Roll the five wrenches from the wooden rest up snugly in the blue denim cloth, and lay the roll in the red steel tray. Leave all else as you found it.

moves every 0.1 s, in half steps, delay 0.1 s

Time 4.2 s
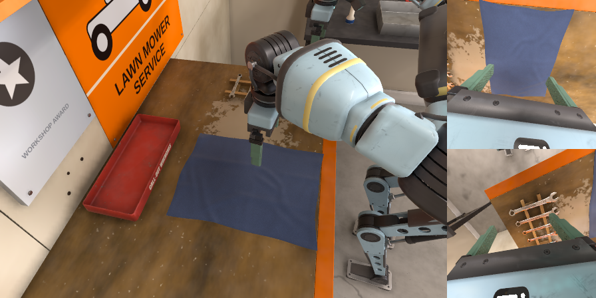C550 R562627451501600500460501408110e612585509 L516629360500600500460500408110e563575300

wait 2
L500498496
L499498491502498501500
L497496486
L497494481502498501500
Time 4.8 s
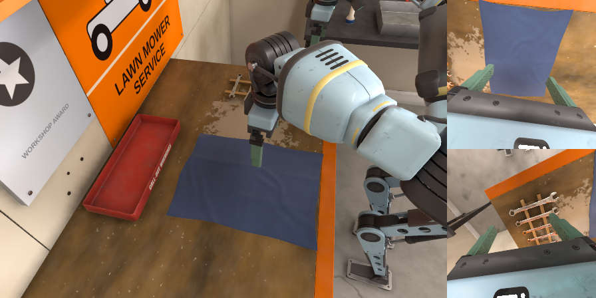C550 R562627451501600500460500408110e612585509 L516629358500600500461500408110e564575298

L499492476504496502500e517500481
L500490470506496502500e521502474
L499490465505496504500e521508470
L498490462506496502500e522512468
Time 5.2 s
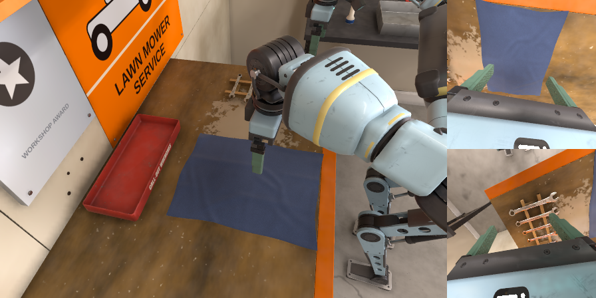C550 R562627451501600500460500408110e612585509 L516627353498600503463503407110e567576294

L499492461507494503500e523516466
L502492458510494502500e527520461
L505494457510496502500e527522461
L505498457510496502500e527528461
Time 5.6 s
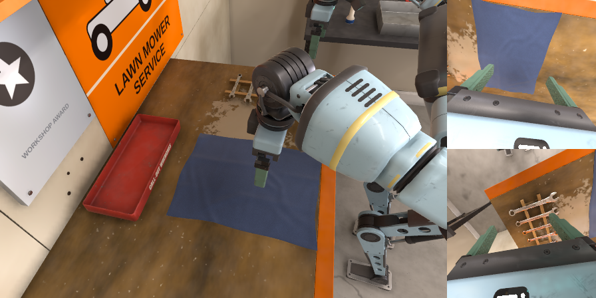C550 R562627451501600500460500408110e612585509 L516625343496599511467509406110e573581285

L504502458512496503500e527534461
L507504462514498502500e527540461
L508506464514500502500e523544464
L510510472515502500500e521550465
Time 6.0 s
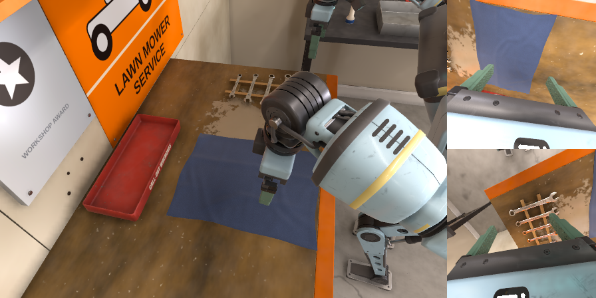C550 R562627451501600500460500408110e612585509 L518626335494598521468518407110e579589276

L508516480517504501500e515558469
L508518486519506501500e513560473
L509520495519508501500e509566478
L508520506519510501500e502566486
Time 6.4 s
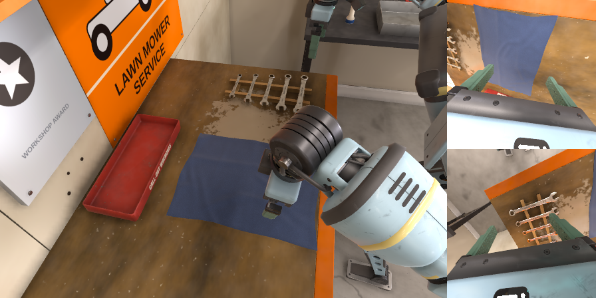C550 R562627451501600500460500408110e612585509 L520630332494594534464530412110e582603270

L508522516519514501500e498568490
L508520527521516502500
L507516540520520504500e481570505
L506514548519522506500e472562516
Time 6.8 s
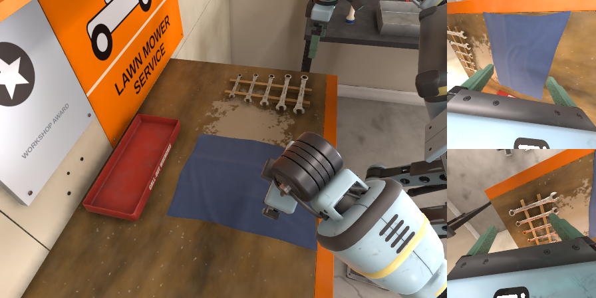C550 R562627451501600500460500408110e612585509 L521634337497588547455541421110e580615270

L506508559518526508500e464558524
L506508563517528507500e463552528
L507502568513532510500e458542534
L509500568511534511500e456534538
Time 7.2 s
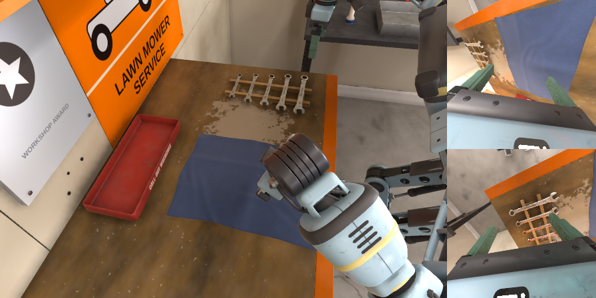C550 R562626451501600500460500408110e612585509 L523635352504581559436547440110e571629276

L507500566508534512500e455524540
L506500563505534515500e459510537
L507502557500536515500e462500534
L506502552498536516500e461490536
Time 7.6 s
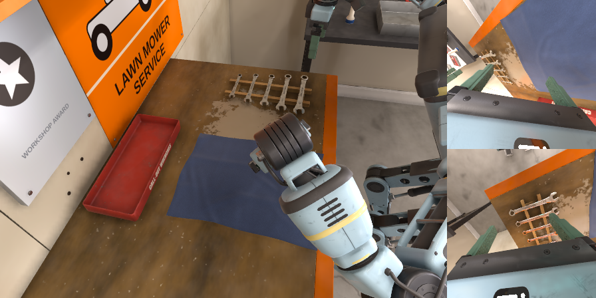C550 R562627451501600500460501408110e612585509 L524635364511579560420542458110e564633282

L504504547495536517500e464484535
L502504542495534517500e471482529
L501504535493534517500e474476526
L501506533491532516500e473472528
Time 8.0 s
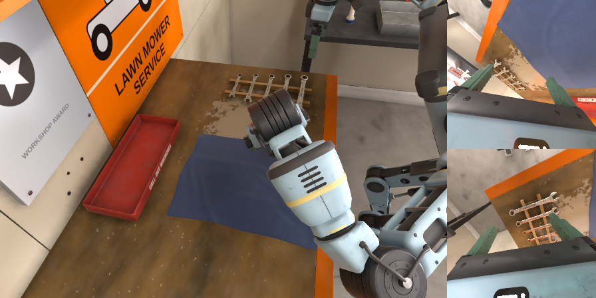C550 R562627451501600500460501408110e612585509 L525636375517584551406529484110e555628291

L501504529491530516500e476468527
L500504526491530516500e479470526
L500502522491528516500e481468525
L499502517489526515500e485466522
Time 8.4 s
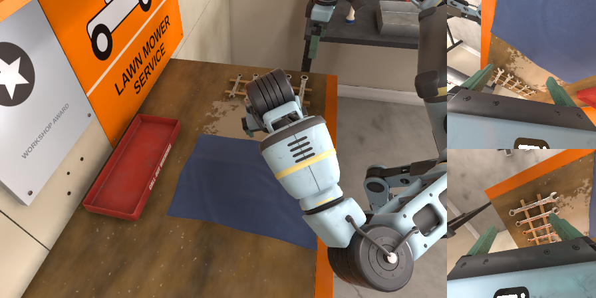C550 R562627451501600500460501408110e612585509 L525637381517589541402517504110e550622297

L497500514489526515500e488464519
L497500512489524515500e491464518
L496500509488520512500e491468516
L495502507489520511500e491470516
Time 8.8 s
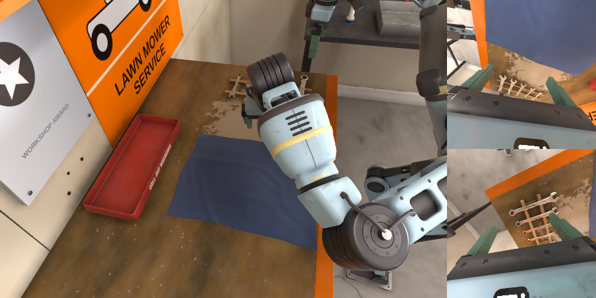C550 R562626451501600500460500408110e612585509 L524637383514594531402507520110e548614301

L495500502489518511500e494472510
L496494500492514510500e497472512
Re500498500 L496498500492514510500e498474510
L494500500492512508500
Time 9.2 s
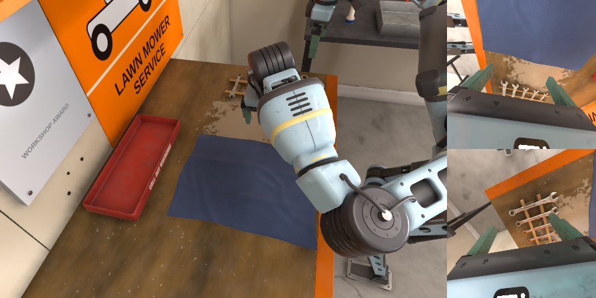C550 R562627451501600500460500408110e612585509 L523637384510597523405502532110e547608303

L494498500493510506500e500482506
L496496498493508506500
L498498499494506504500e500484504
L498500499497504503500
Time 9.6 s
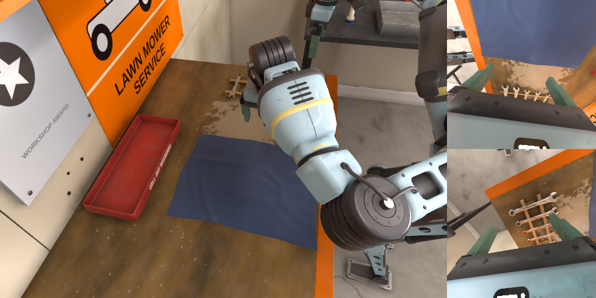C550 R562627451501600500460500408110e612585509 L523637383508598517408501538110e547605305

L496498498497504501500
L499500497497502501500
L500500500
hold
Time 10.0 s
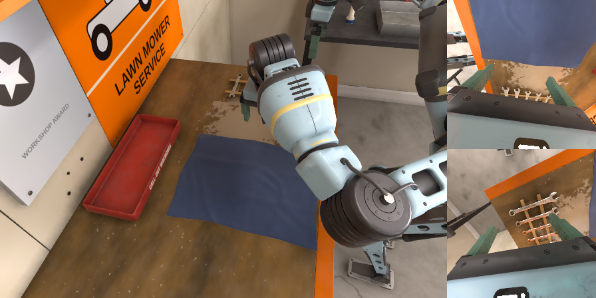C550 R562627451501600500460500408110e612585509 L522636383507599516408500540110e546604305

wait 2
B500503501
B501507502
B501511503
B502515504
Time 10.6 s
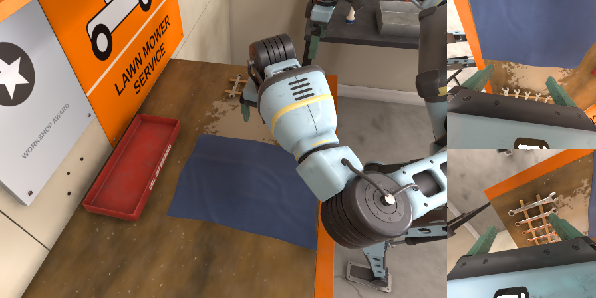C550 R562627450501600500460500408110e611585508 L522636382507599515408500539110e546604304

B502520505
B503524506
B503526507
B503529508
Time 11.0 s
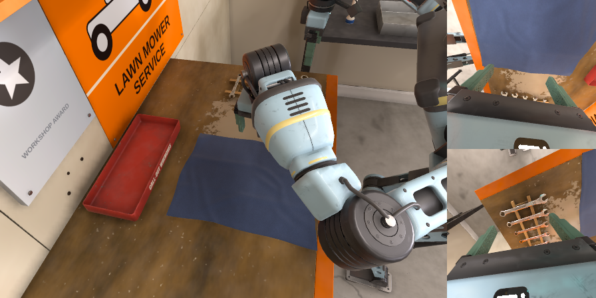C550 R556627440501600500462500408110e604585497 L517636371506599516407500538110e542604292

B503532509
B504534509
B504536509
B504537510
